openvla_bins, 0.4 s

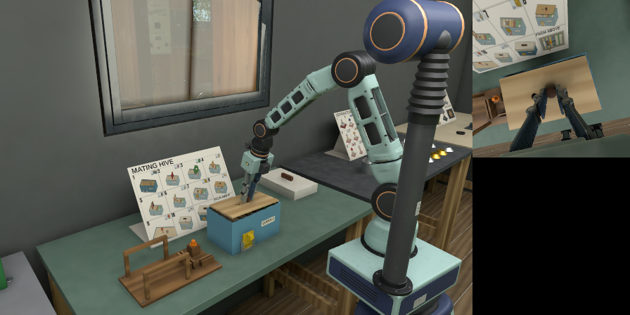R 42 140 1351, -20 84 50, 76 -18 62, 22. Base. Camera 760, 1 -94 -34

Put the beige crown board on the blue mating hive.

128 133 132 133 128 129 24 128 128 128
